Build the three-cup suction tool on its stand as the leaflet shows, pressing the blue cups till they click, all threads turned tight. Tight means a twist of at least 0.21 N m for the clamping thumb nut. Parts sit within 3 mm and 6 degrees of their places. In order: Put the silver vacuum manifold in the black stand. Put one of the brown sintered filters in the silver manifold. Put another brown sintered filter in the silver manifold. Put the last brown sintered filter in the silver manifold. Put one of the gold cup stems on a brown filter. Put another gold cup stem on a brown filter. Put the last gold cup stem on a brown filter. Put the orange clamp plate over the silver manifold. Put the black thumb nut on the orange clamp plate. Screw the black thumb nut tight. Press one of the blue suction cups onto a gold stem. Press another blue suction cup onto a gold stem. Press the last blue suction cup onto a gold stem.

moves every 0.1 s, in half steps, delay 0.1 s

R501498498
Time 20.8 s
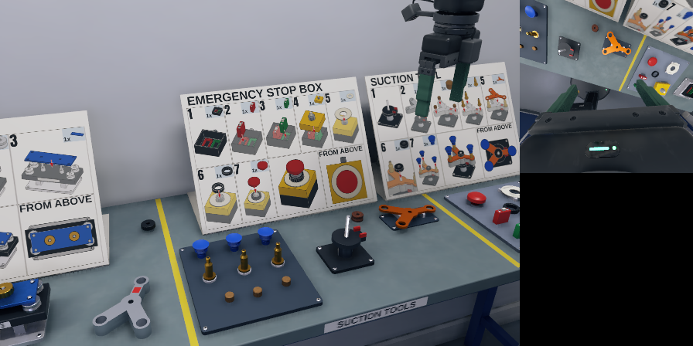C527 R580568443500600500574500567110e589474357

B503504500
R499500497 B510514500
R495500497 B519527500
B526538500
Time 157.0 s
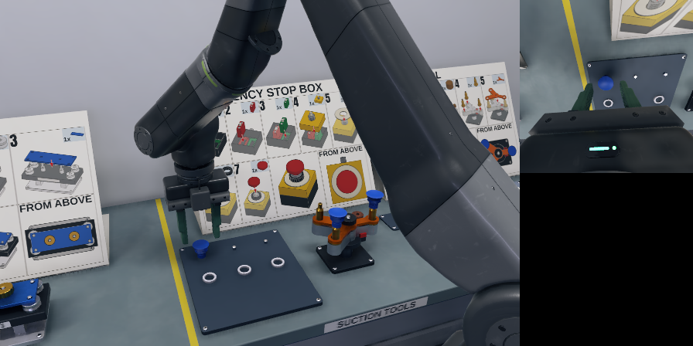C527 R470626425500600500595500532050e508500374

R501532498
R501528498
R503516499
R502504501
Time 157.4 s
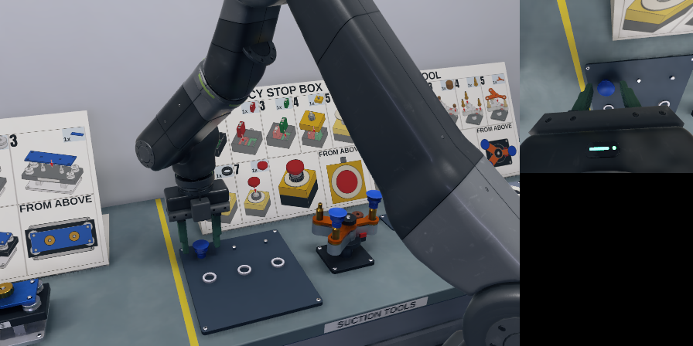C527 R470632425500600500595500532050e505503376

hold
R501498498502500501460
R501498498502500501460
R501498498500500500490
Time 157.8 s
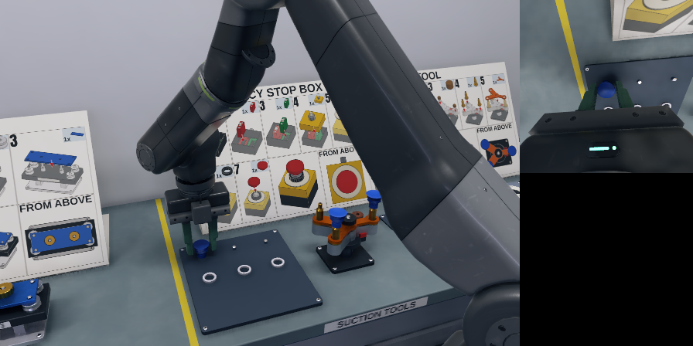C527 R470633425500600500595500532031e505503376

R503500499500500500490
R503500499500500500490
hold
hold
hold
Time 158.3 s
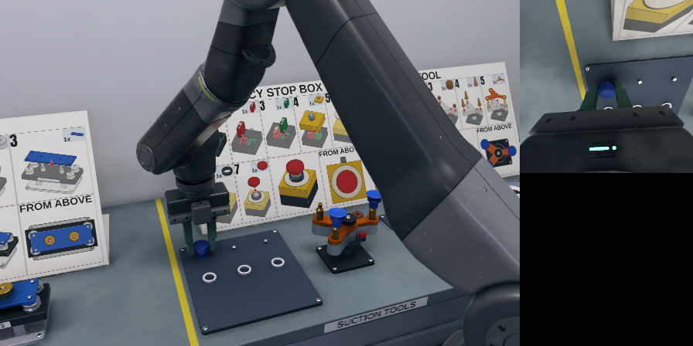C527 R470633425500600500595500532031e505503376

hold
R503480499
R504460500
R515444501
R531442500
R556448503
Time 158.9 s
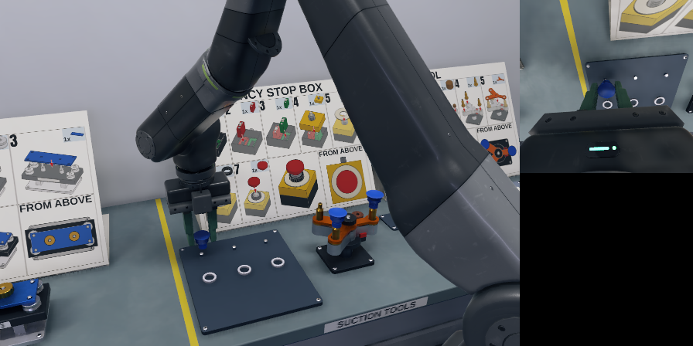C527 R471626425500600500595500532031e509499374

R580458506
R592462508
R593462506
R594460504
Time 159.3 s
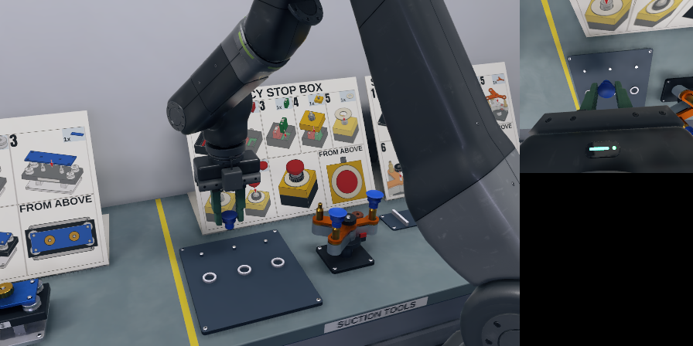C527 R487616427500600500595500532031e520491372

R593460506
R593460506
R593462506
R591462505
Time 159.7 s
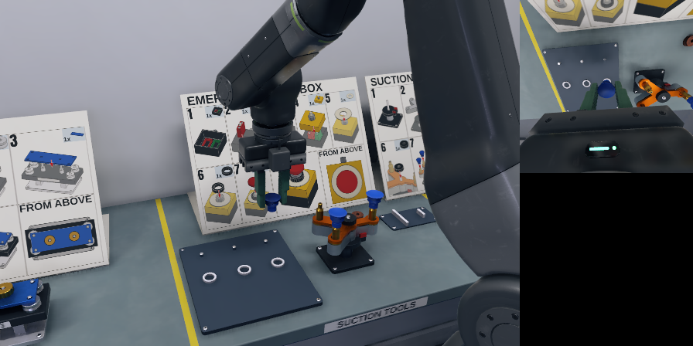C527 R507608429499600500595500532031e534484369

R584464506
R565472503
R544482502
R522490500
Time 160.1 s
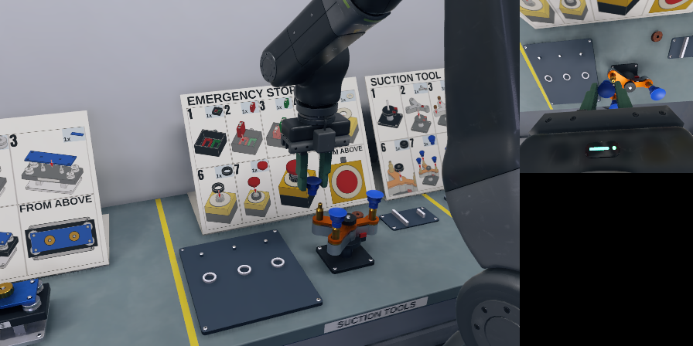C527 R524601430499600500595500532031e544479365

hold
hold
hold
hold
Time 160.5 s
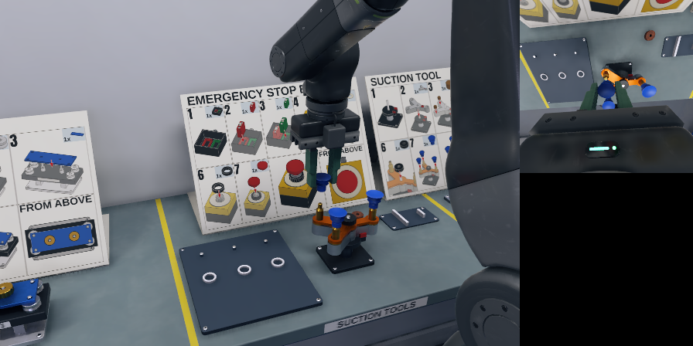C527 R527600431500600500595500532031e545479364

hold
R499500497
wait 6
R499518497
R500536496
R502536496
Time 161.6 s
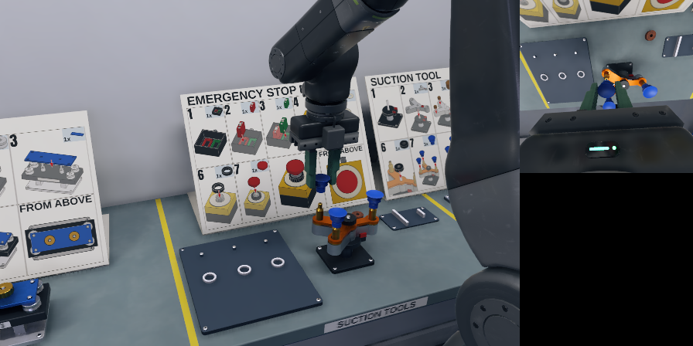C527 R527601430500600500595500532031e545479365

R501526498
R501520498
R501518498
R501518498
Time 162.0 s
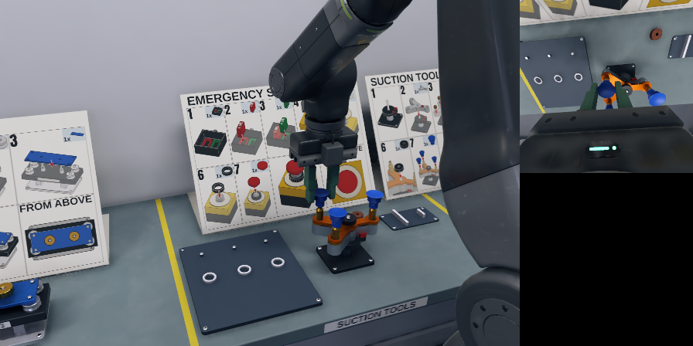C527 R527608430500600500595500532031e542481369

R501522498
R501522498
hold
hold
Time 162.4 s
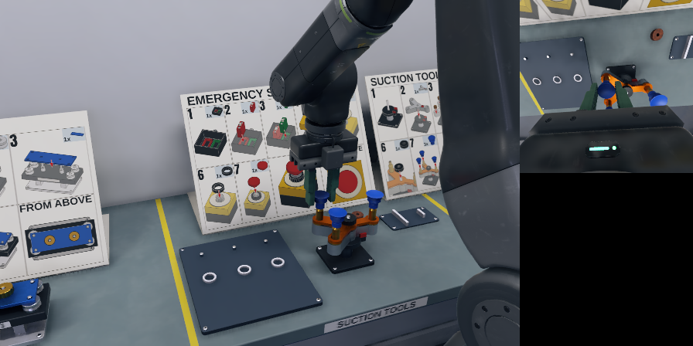C527 R527609430500600501595500532031e542482370

R499518497
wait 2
R499506497
R499494497
R499492497
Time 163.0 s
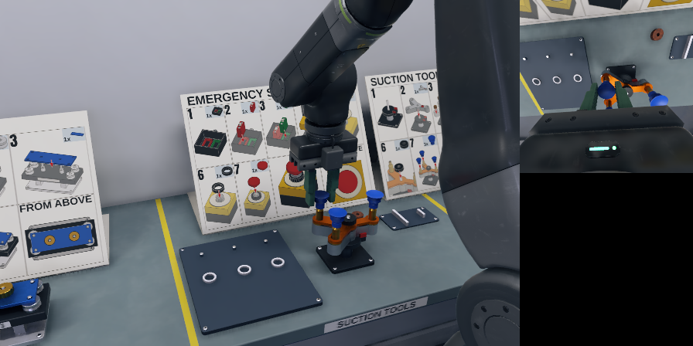C527 R527609430500600501595500532031e542482370

hold
hold
R499492497500500500511
hold
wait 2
